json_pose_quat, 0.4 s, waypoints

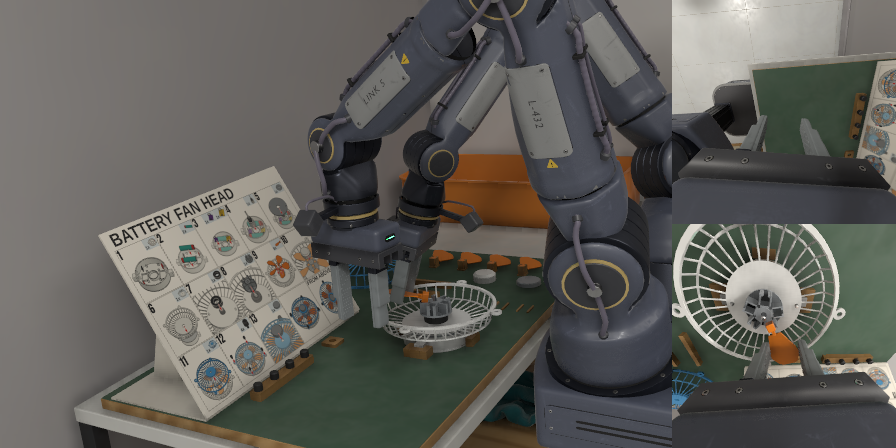R 438 -3 106, 25 11 -96, -17 98 7, 39. L 343 260 184, 0 0 -100, 99 -15 0, 47. Base. Camera -223 1109 590, 55 -79 -27, -83 -54 -11
{"right": {"position": [0.438, -0.003, 0.106], "rotation": [0.132, -0.080, 0.987, 0.044], "gripper": 0.039}, "left": {"position": [0.343, 0.260, 0.184], "rotation": [0.001, 0.758, 0.652, 0.001], "gripper": 0.047}, "base": [0.000, 0.000, 0.000]}

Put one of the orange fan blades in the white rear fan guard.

{"right": {"position": [0.438, 0.001, 0.098], "rotation": [0.020, -0.141, 0.986, 0.089], "gripper": 0.029}}
